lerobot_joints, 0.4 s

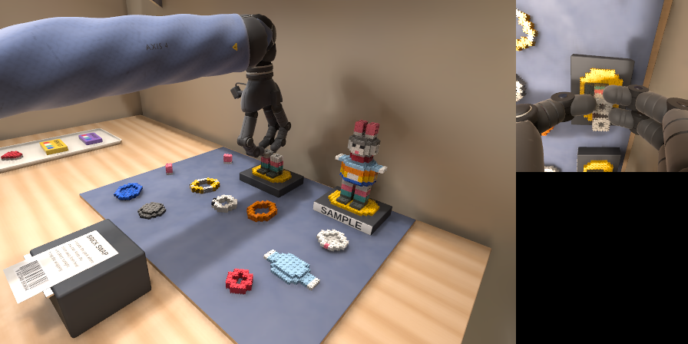R joints 32 0 -2 66 -25 -94 25, 934 -194 85, 8 -5 -100, 100 3 8, 10, tips 0 -18 159, 15 10 157, -15 19 160. Torso joints 926. Base. Camera 417 -638 356, 67 60 -43, 68 -74 2
{"j1.pos": 32.1, "j2.pos": 0.2, "j3.pos": -2.2, "j4.pos": 66.4, "j5.pos": -25.2, "j6.pos": -94.2, "j7.pos": 25.0, "grip.pos": 7, "thumb_x.pos": 0.0, "thumb_y.pos": -18.2, "thumb_z.pos": 159.2, "index_x.pos": 15.2, "index_y.pos": 10.3, "index_z.pos": 157.2, "middle_x.pos": -15.2, "middle_y.pos": 18.8, "middle_z.pos": 160.4, "t1.pos": 926.1, "forward.pos": 0.0, "left.pos": 0.0, "turn_left.pos": 0.0}

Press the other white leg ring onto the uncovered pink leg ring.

{"j1.pos": 32.2, "j2.pos": 0.1, "j3.pos": -1.9, "j4.pos": 67.0, "j5.pos": -25.3, "j6.pos": -94.9, "j7.pos": 24.9, "grip.pos": 0, "thumb_x.pos": 0.0, "thumb_y.pos": -11.6, "thumb_z.pos": 155.0, "index_x.pos": 15.2, "index_y.pos": 10.1, "index_z.pos": 157.3, "middle_x.pos": -15.2, "middle_y.pos": 7.3, "middle_z.pos": 154.7, "t1.pos": 926.1, "forward.pos": 0.0, "left.pos": 0.0, "turn_left.pos": 0.0}
